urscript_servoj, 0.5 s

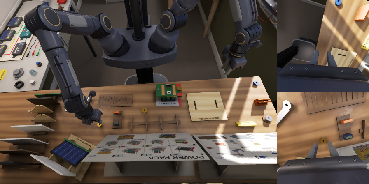R joints 4 46 1 88 -28 49 27, 527 -229 914, 0 0 -100, 17 98 0, 37. L joints 36 10 -5 114 -20 44 -109, 303 450 982, 0 0 -100, 99 17 0, 27. Torso joints 575. Base. Camera 787 77 1659, -49 -10 -87, 0 99 -11
servoj([0.0646, 0.7953, 0.0252, 1.5406, -0.4973, 0.8551, 0.4660]) # right
rq_move(169) # right
servoj([0.6257, 0.1693, -0.0934, 1.9916, -0.3488, 0.7743, -1.8942]) # left
rq_move(193) # left
set_torso([0.575])
set_base([0.000, 0.000, 0.0000])

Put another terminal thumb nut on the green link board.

servoj([0.0737, 0.8665, 0.0065, 1.5292, -0.5111, 0.7907, 0.4763]) # right
set_base([0.000, 0.000, 0.0001])
